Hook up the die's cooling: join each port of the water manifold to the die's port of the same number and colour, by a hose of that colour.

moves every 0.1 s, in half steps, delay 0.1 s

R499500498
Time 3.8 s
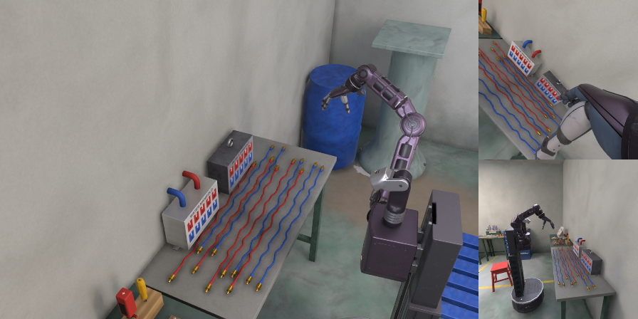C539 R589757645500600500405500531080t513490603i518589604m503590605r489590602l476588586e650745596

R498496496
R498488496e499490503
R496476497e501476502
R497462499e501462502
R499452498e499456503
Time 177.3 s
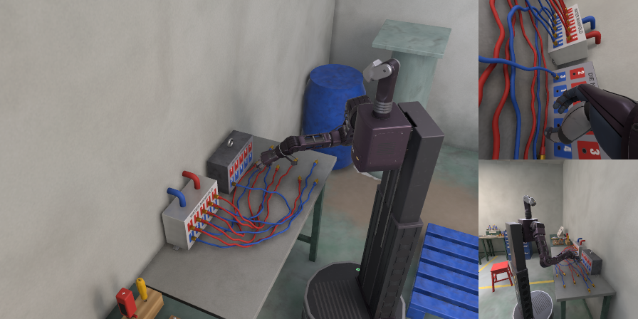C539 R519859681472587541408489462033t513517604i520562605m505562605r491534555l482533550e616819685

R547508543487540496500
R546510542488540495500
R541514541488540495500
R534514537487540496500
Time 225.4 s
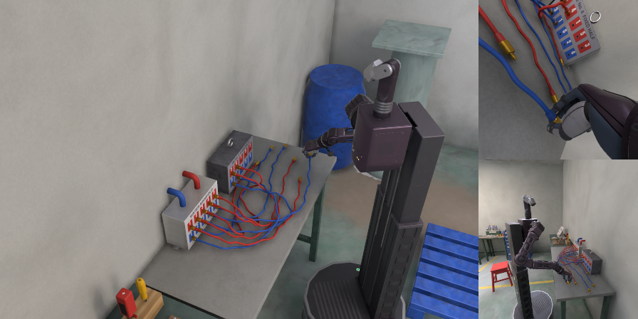C539 R577868711498594533401495511012t512524604i520548606m505550605r492534550l482533545e660805674

R427486503500458497500
R422490496501458499500
R416494488500458500500
R411498481499458499500m499491496r499501499l500501500
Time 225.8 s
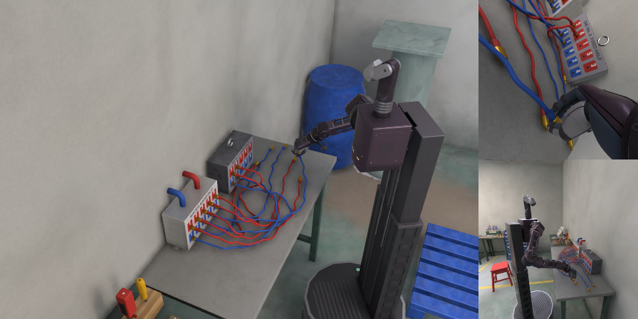C539 R562865712491594532402496482012t512525604i521548606m506551605r492535548l482534543e650796694

R408498473499458499500
R406500463500458497500
R406502454501458499500
R409504449501458499500
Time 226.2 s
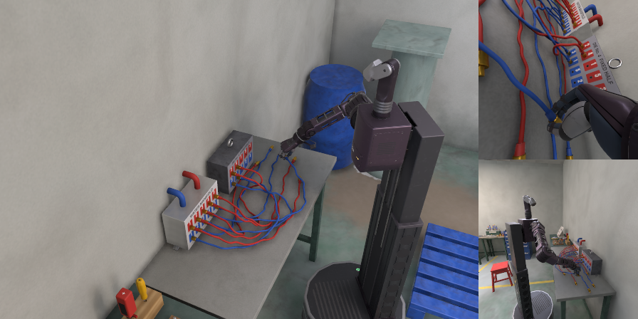C539 R542866705482595527413498452012t512525604i521548606m505551605r491535547l482535543e623787711

R414504446501458499500e376470519
R417504445500458497500e398500499
R421506438500458497500
R426504430499458499500
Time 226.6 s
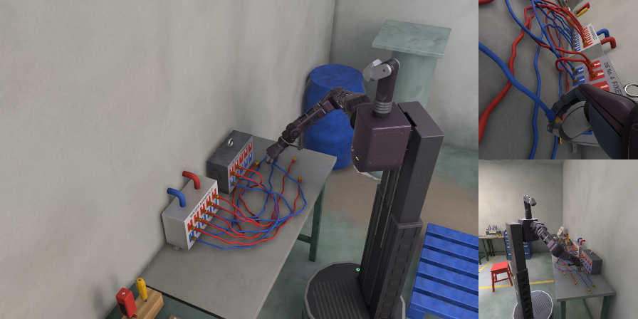C539 R527867697478595523427500432012t512525604i521548606m505551605r491535547l482535543e606785713

R432504426499456499500
R438502432499456499500
R442502439501460499500
R443500450501466499500
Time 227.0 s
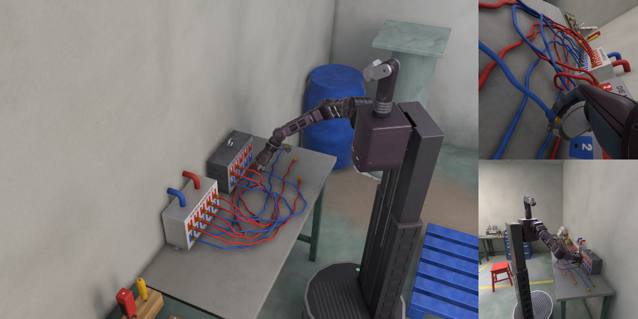C539 R514868684473595516449500414012t512525604i521548606m505551605r491535547l482535543e595795705

R442500468500476500500
R445500495500488500500
R458498510
R478498509
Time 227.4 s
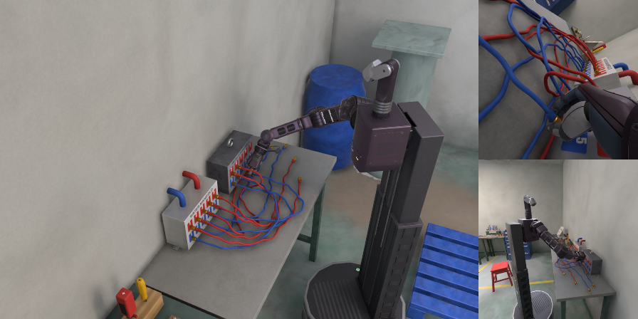C539 R502869680472595512462500408012t512525604i521548606m505551605r491535547l482535543e583801697

Rt503518494i497490496m499492496r500501499l500500499
Rt503515496i498491497m499493497
hold
hold
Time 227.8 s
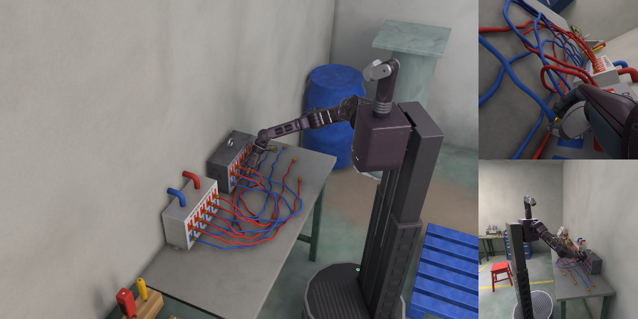C539 R501869680472595512462500408012t513524604i521548606m505550605r491536547l482535542e581801695

Rm500494497
hold
R504498498
hold
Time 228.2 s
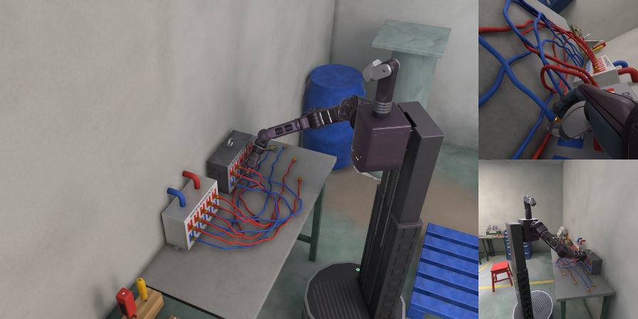C539 R501869680472595512462500408012t513524605i521548606m505550604r491536547l482535542e581801695

hold
hold
R492496500
R482494502
R479496502
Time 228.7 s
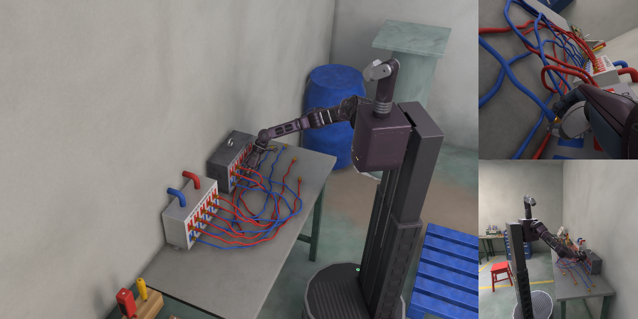C539 R501868681472595512462500408012t513524605i521548606m505550604r491536547l482535542e581801695

R485498502
R492498500500500503500
R496498502503504506500
R496498499505508510500
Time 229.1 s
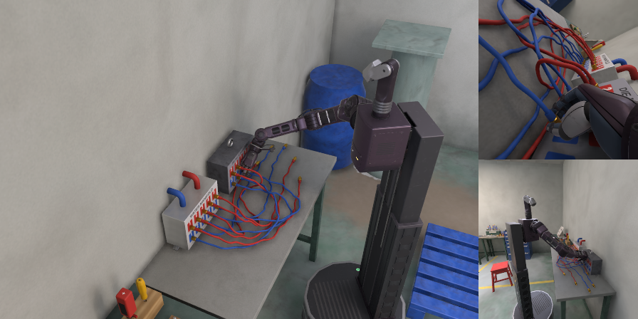C539 R497868681471595512462500408012t513524605i521548606m505550604r491536547l482535542e577801693

R497498497505510513500
R497498497505508510500t501517495
Rt501519494i497489496m500493498
Rt501521493i496488495m500492497
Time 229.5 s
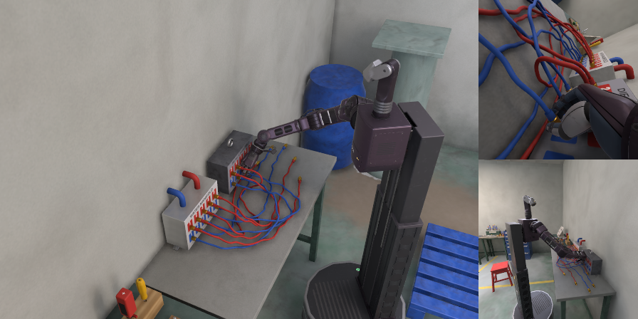C539 R497868681466593516457500410012t514524605i521548606m505550604r491536547l482535542e580802694

Rt501522492
Rt501521492
R497498500500500503500t502526489i497485493m499489494r500500501l500500501
R497498503505500513500t505540477i495476487m498481489
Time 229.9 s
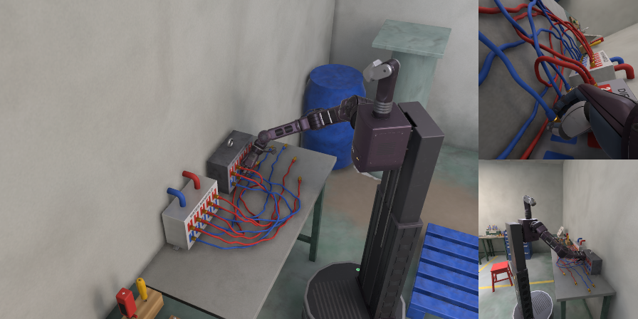C539 R497868681466592517457501410012t513525604i520549606m506550605r491536547l482535542e581802694

R499498504512498522500t507546467i494471483m498477485
R497498506517498529500t507546466
R496498507515498530500m498477485r500500499
R493498510517498532500t507545467
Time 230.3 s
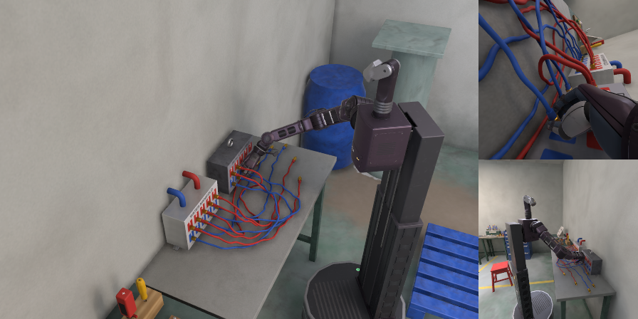C539 R497868682455587522458501409010t514527604i521549606m505550604r491536548l481535543e584803695

R493498510515498530500
R491494513511498521500t507544468i492470482m498475484
R487492518
R480492522503502506500
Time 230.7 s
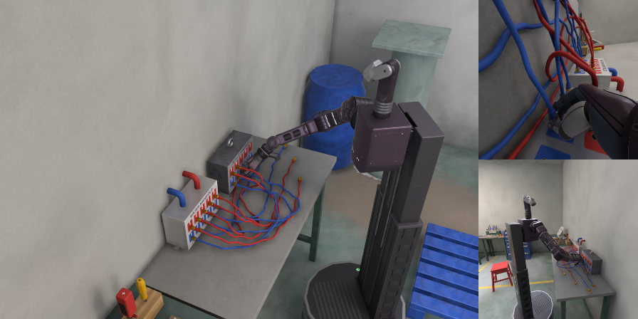C539 R496869682441576527460501409010t513528603i522549606m505551605r491536547l481535543e589806695

R477492525t508544467i492472484m498476484
R473492529
R470494532
hold
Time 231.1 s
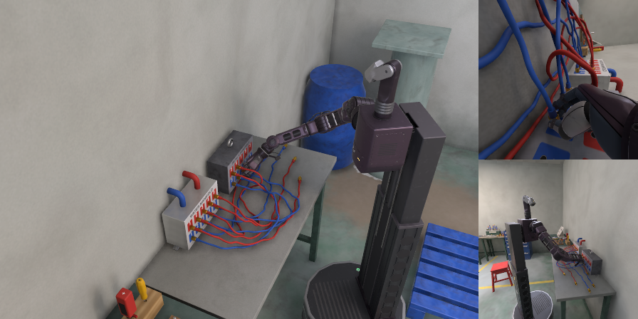C539 R496868683440576527461501408009t514530603i523551607m505553606r491536547l481535543e588807693

R471494528
hold
Rt507539470i490468483m498472483
hold
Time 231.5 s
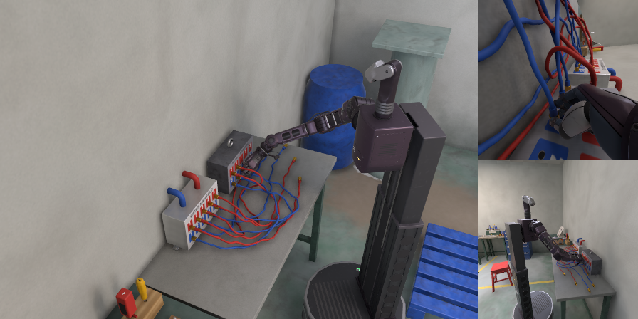C539 R495868684440575526461501408009t514532602i524553607m505555606r491536547l481535543e588807693

R484498518t503523488i494483494m499484493
R497500506t499500500i499500500m499500500
R503500500t500498500i500502500m500502500
R503502497t500496500i499503499m500503500
R513492495t500489501i499509498m500508499r500500501l500500501e511484518
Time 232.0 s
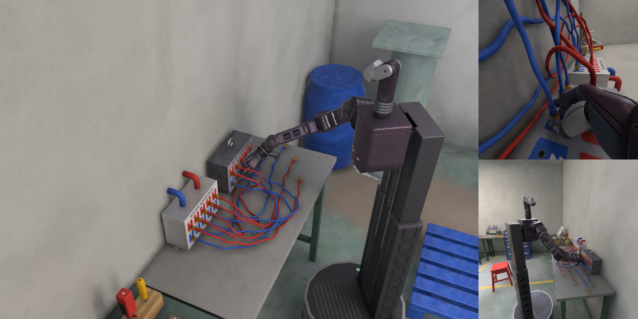C539 R495868685439574528459501409013t513531602i525556607m505557606r491536547l481535543e589806695

R533476487t499487502i496510498m500510499r500497503l501499503
R553466481499508499500i496507499m500506499r500498505l500499502e544466543
R560470476491520498500i497501500m500499500r500499503l501498503e563492526
R563474476487530496500t500498501i499497500m500496500r500500502l501499503e580526495
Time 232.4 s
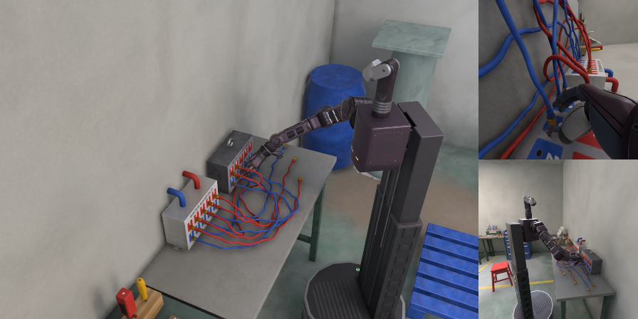C539 R500864683440574530457502410034t513519604i521565605m505567605r492534550l482534545e594801700

R567478477486536495500r500500502e595550470
R572480484486540495500t500499500
R576486488486542495500r500500502l500500502
R582490488486542495500r500500502
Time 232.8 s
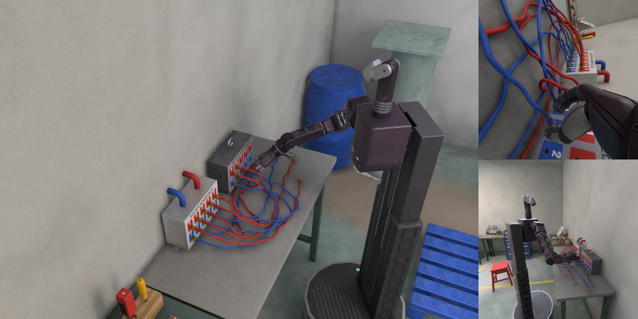C539 R513860679449579535439495421033t513517605i520563605m505563605r492534553l482533548e611809696

R583494487487540493500
R583496487488540495500r500500501
R582500488488540495500r500500501
R582502488486540495500
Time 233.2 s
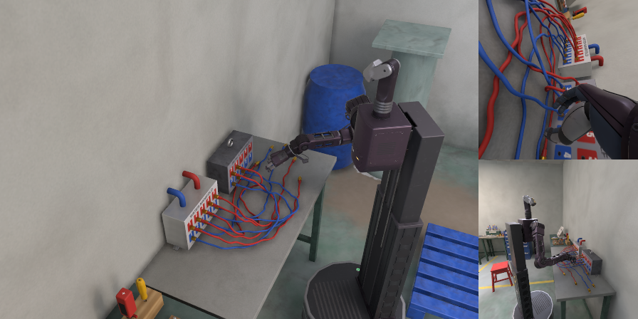C539 R532858677464585539417491445034t512516604i520563605m505563605r492534555l482533550e634819679

R577506490486540495500
R575508490486540495500
R570512491487540493500e555500431
R563514493487538493500e546492453
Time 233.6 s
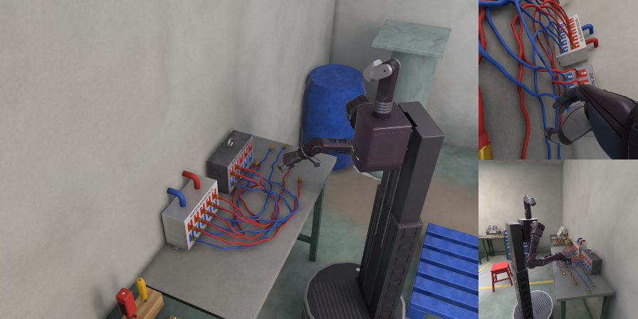C539 R546859676476589539406489467034t512516604i520563605m505563605r492534555l482533550e644820666

R555518496487538493500e538488467
R545522498486538495500e527490473
R537524498486540495500e518494481
R528526499488536495500e508500486
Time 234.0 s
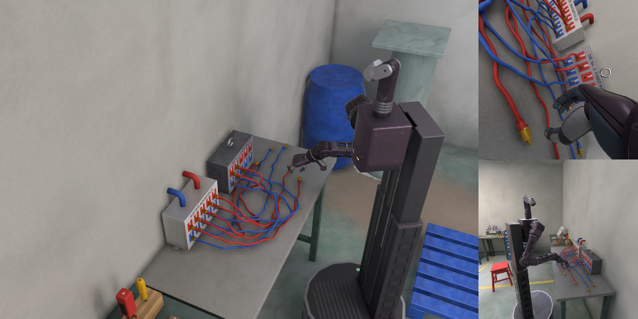C539 R558863675489593535401491493034t512516604i520563605m505563605r492534555l482533550e652818659

R517524502490528496500e501502490
R507520504494518497500e497504494
hold
R499504499
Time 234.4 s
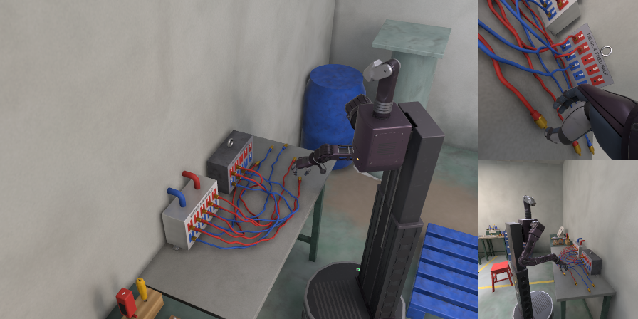C539 R563868676498596529401494514034t512516604i520563605m505563605r492534555l482533550e653819656

R500500497500500500500
hold
hold
hold
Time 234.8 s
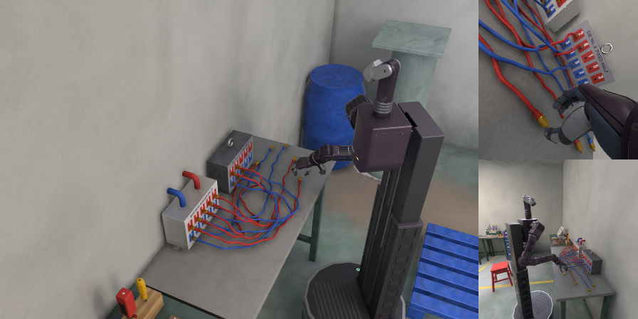C539 R563868676498596529401494515034t512516604i520563605m505563605r492534555l482533550e653819656

R496500499
hold
hold
R497500497
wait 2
R497514489503502500500e497502497
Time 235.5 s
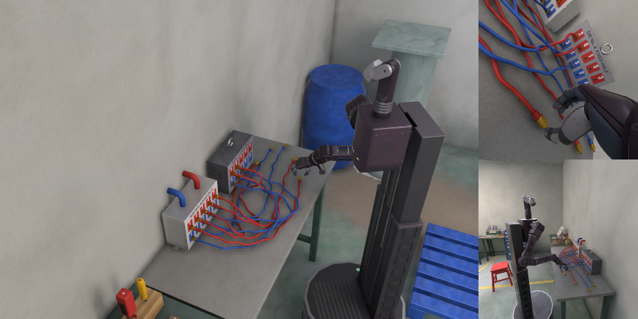C539 R562868676498596529401494515034t512516604i520563605m505563605r492534555l482533550e652819656

R495526482506502500500e493504496
R495536485e490504505
R497538497504502498500e491502516
R499532504e491500522
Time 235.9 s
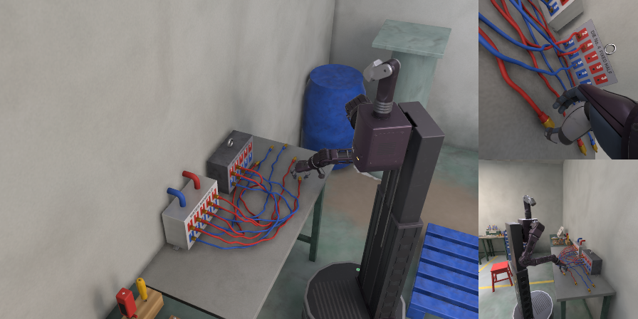C539 R562872674499595531401494516034t512516604i520563605m505563605r492534555l482533550e651820656

R499522504e494498519
R499512501
hold
hold
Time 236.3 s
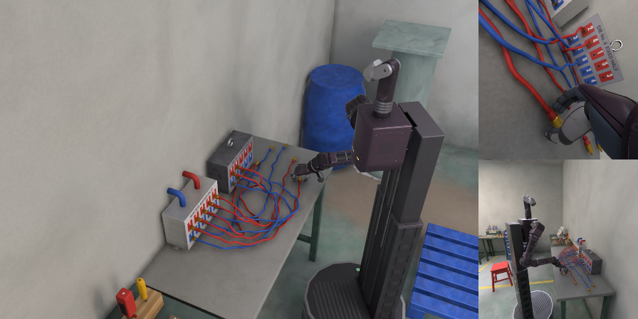C539 R562877675499595532402494516034t512516604i520563605m505563605r492534555l482533550e650819659

hold
R499500501t501504501i500495500m500495500
Re499498516
Rt500505500i500495500m500495500
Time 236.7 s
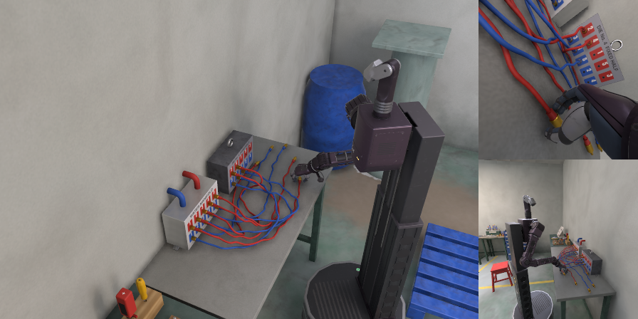C539 R562877675500595532402494516031t513517605i520560605m505560605r492534555l482533550e650819659

Rt500506500i500495500m500495500
R497502500t500507500i500495500m500495500
Ri500495500m500495500
Rt501506500i499494500m500495500
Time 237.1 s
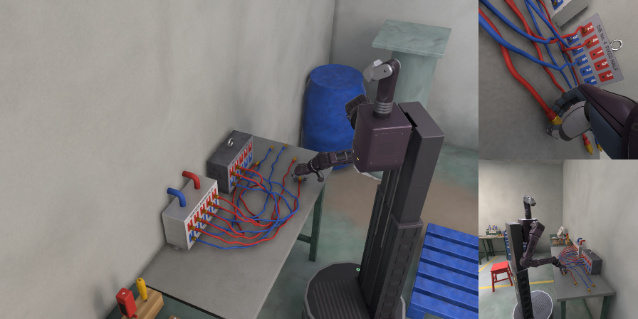C539 R562877675499595532402494516019t512522605i520555606m505554605r492534555l482533550e650819661

Ri499494500m500494500
Rt500501499i500493499m500500499
Ri500492499m500500499
Rt500508498i499496498m500496498
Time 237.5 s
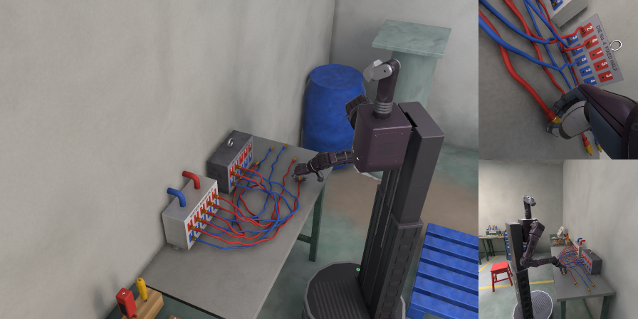C539 R562877675499595532402493516016t512523605i520551606m505552606r492534555l482533550e650819661

Rt501516496i498493497m500492497r500500498l500500499
Rt502523493i498489496m500489496l501500498
Rt503525491i498487495m499488495r500500497
Rl501500498
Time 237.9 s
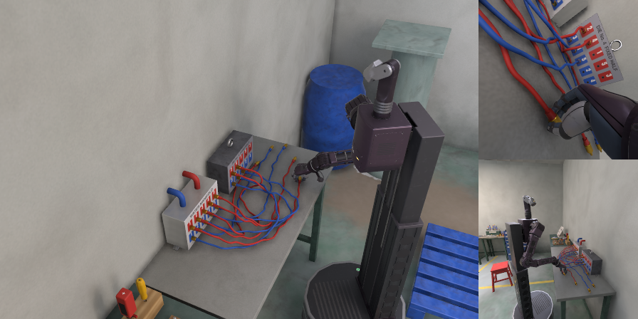C539 R562877675499595532402493516013t512525605i520550606m506551605r492534554l482533549e650819661

Rt503523492r500500498l500500498e498494517
Rr500500498l500500498e495488544
Re489480566
Rt503523491i497489496m500488495r500500498l500501498e483478574
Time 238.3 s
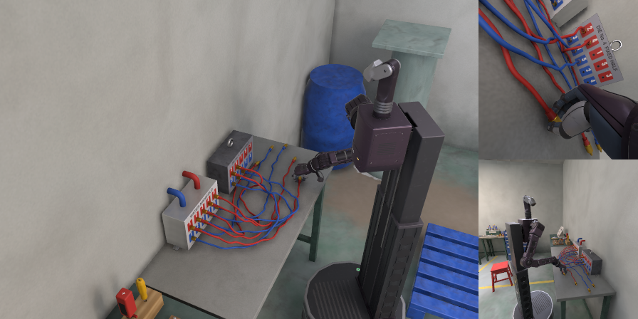C539 R562877675499595532402493516012t512526605i521550605m505551605r492534551l482533546e649818664

Re476474576
R502492504499498499500r500500498l500501498e480470572
R502476515499494499500e490464564
R497462530499484499500t502520493i498489496m499489495r500501498
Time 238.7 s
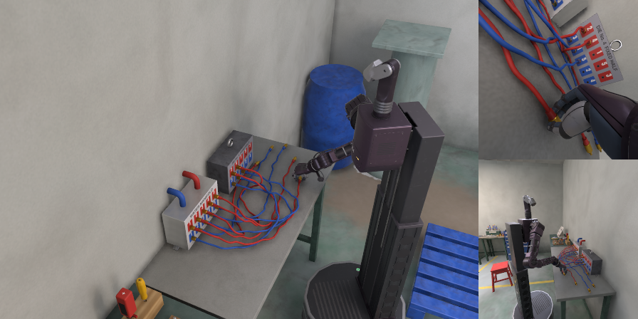C539 R562876676499595532401494515012t513526605i520550606m505551606r492534549l482534544e646814678

R489456544500472497500t502517495i499491497m499490496l500501499
R478458556500462497500
R470462565500460497500t501519493i498490496m500490495r500501499
R461464572500460497500t500522492i498489496m500490495
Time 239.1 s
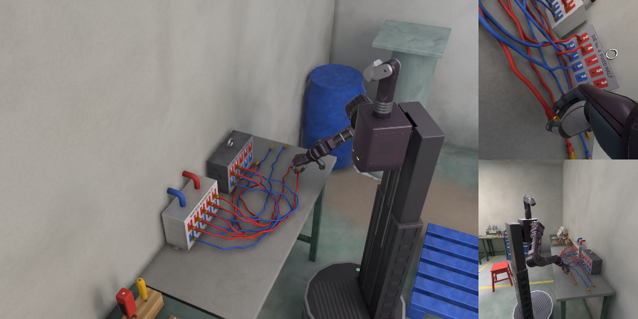C539 R559868685494595531400495496012t515525605i520551606m504550605r492534547l482535543e643802694

R454464577500460497500t499524491i498487495m500489495r499501500
R448466577498458496500r499501500
R444468576498458496500t498523491
R438470571500458497500
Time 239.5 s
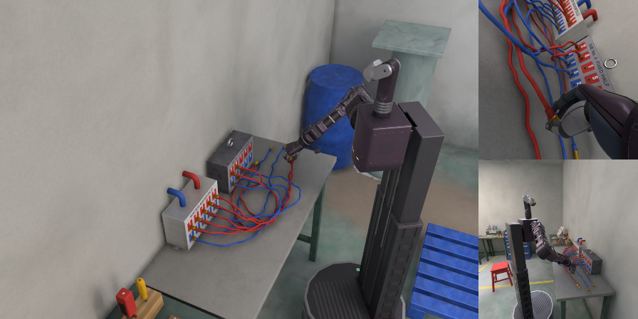C539 R551862699488595527405497469012t516526605i521551606m505549605r491536547l482535543e630782711

R435472562500460497500
R444476543500466497500
R461484524500476497500t494522491i496485494m500490495
R476490511500484500500
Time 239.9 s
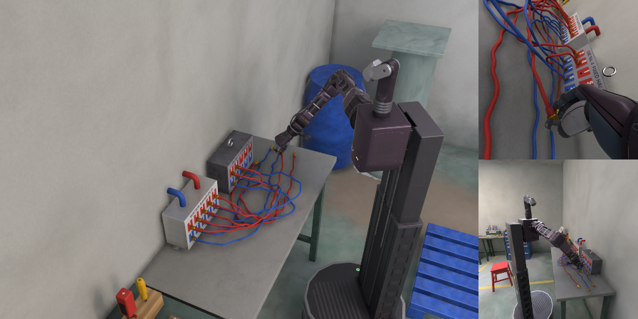C539 R539857709484596523416499446011t518527605i521552606m505549605r491536547l482535543e609765718

R482496505500488500500
R483494506500488500500t493521492
R482490508501490501500
R485492508500490500500t491521492
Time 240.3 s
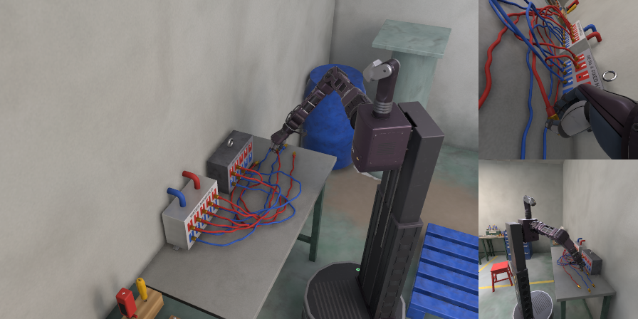C539 R535855710482596521421498439011t517527605i519553606m505549605r491536547l482535543e602762718

R480492504501488499500
R470494494500480497500
R457492482500474497500e387448469
R443490467500468497500t490521491
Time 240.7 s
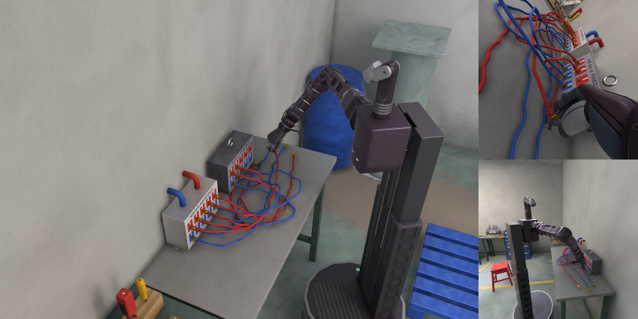C539 R530854709481596519427499431012t516527605i519552606m505549605r491536547l482535543e595759717

R430488449503464500500
R428492428501460499500
R434492412500462497500i499486495
R437492406500464497500
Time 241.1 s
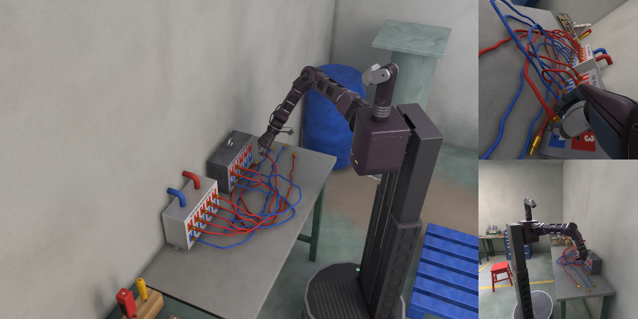C539 R517853698479597514445500416012t510526605i519550606m505551605r491536547l482535543e573753708

R436494404500470497500t498522492i499489496m500487494
R439496419499478499500t502521493i498491497
R443496453t509519493i499495498m499489495
R457498485500496500500t508511496i500498500m499493498
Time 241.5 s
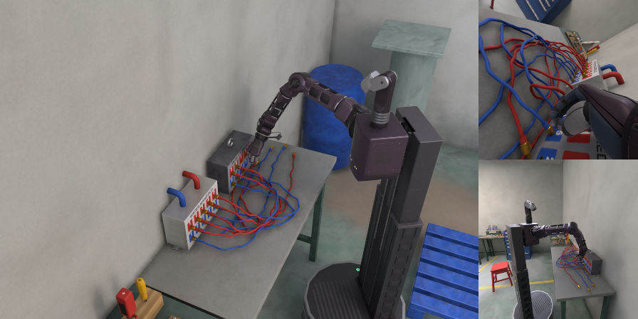C539 R505852681478597510462500408000t506538601i518540602m506546603r491536547l482535543e559754696

Rt505495504i502505503m500499502r500498506l501498505
R496498502t504495504i501503503m500497501r501498508l501498507
Rt503498503i501501502m500495500
Rt502503499i500499500m500497499r500500503
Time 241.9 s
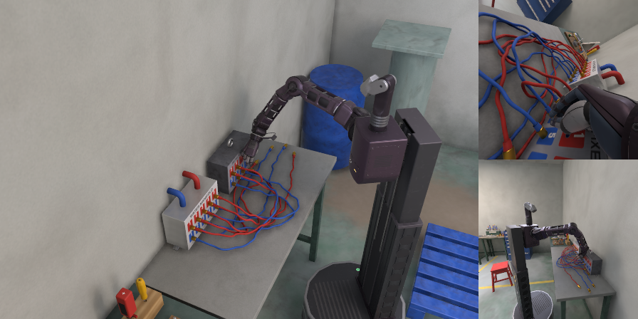C539 R500852680478597510462501407000t512534604i520544605m505544605r492534554l482533548e555755692

Rt502513495i498494498m499494497r500500499l500500499
Rt503521491i497490496m499490495r500500497l500500498
Rt501510496i499495498m499495497l501500498
Rt500502499i500498499m499498499r500500498l501500498
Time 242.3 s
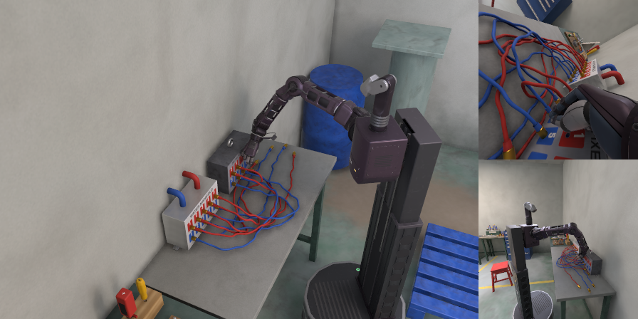C539 R500852680478597510462501407000t513538604i519542605m507542605r492534553l482533548e555755692

Rt500502499m498499499r500500498l500500498
Rm500499500
Ri500498500r500501499l500501499
hold
Ri499498499
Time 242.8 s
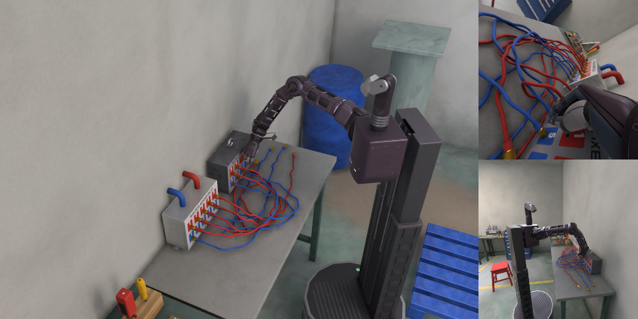C539 R500852680478597510462501407000t513536604i520543606m505543605r492534551l482533546e555755692

Rt500504499m500498499
Ri499498499
hold
hold
hold
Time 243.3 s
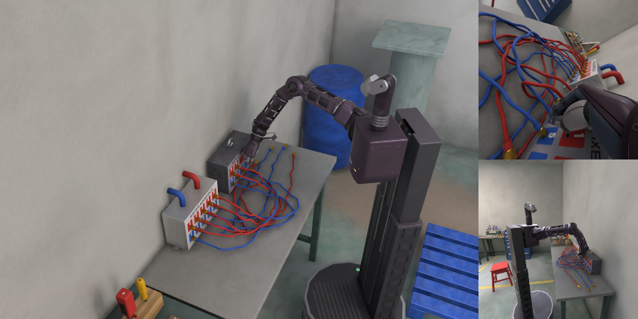C539 R500852680478597510462501407000t513537604i520543606m505542605r492534550l482534546e555755692

R501492499
R501480499t500503499e500482500
R503462497e500464500
R503448497e500452500
R503446497e501450501
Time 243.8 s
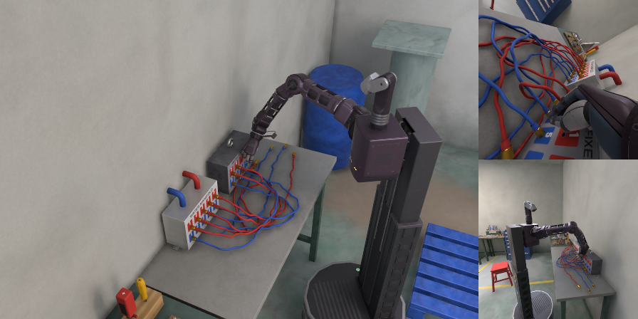C539 R500849681478597510462501407000t513536604i520543605m505542605r492534550l482534546e555752692

R501446499e501450501
R501456499e499458501
R501472499e497472500
hold
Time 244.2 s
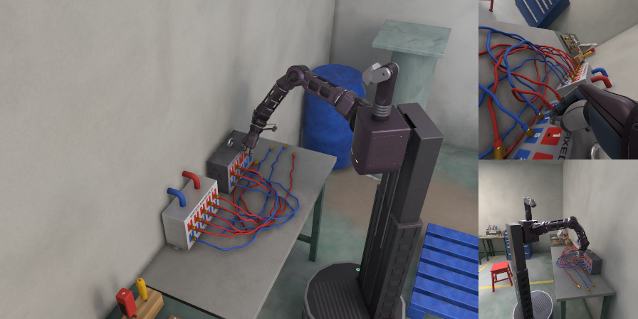C539 R500838680478597510462501407000t513536604i520543605m505542605r492534550l482534546e555742692

hold
R501498499
Rt501503499
hold
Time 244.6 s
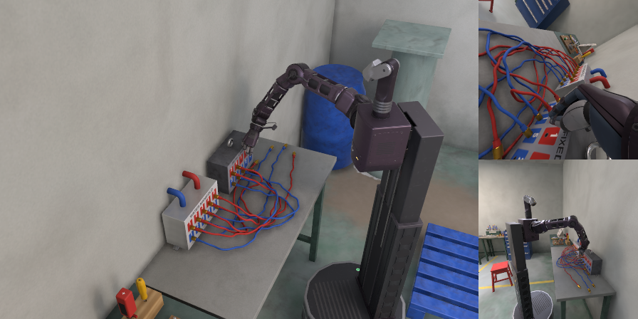C539 R500837680478597510462501407000t513536604i520543605m505542605r492534550l482534546e555741692

R506498497m499499499
R517498494t500498500i500502500m500503500r499500501l500500501
R534498490t500490500i501510500m500511500
R553498486t500484500i501515500m500515500r500500502l500500501
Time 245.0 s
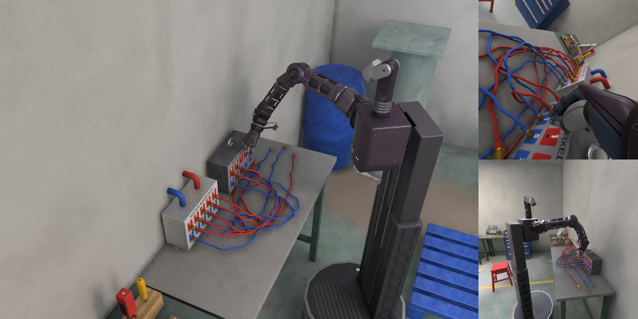C539 R502837680478597510462501408000t513535604i520544606m505544605r492534551l482534546e556740693

R566498484i500513500m500512500l500500501
R573498483i499507500r500500502l500500501
R571498481l500500501
R559498483r500500502l500500501
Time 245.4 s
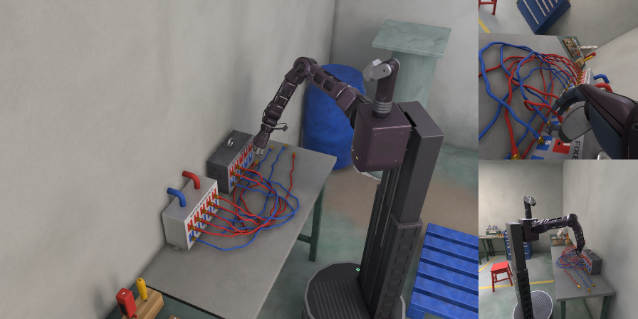C539 R515837677478597510462501408025t513521604i520558605m505558605r492534553l482534547e564738700

R542498487l500500501
R524500492l500500501
Rr500500501
hold
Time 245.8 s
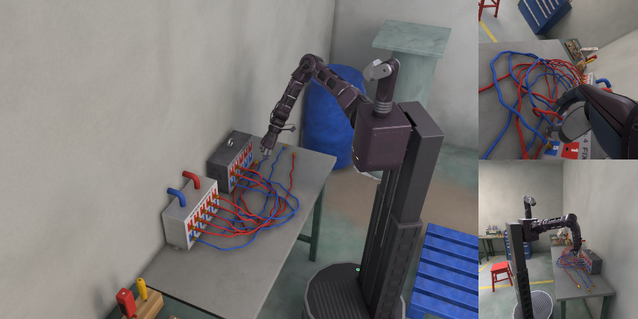C539 R522837675478597510462501408026t513520604i520558605m505558605r492534555l482534549e571737705

hold
R500498500l501499501
R496496504500502503500
R489494512500508508500
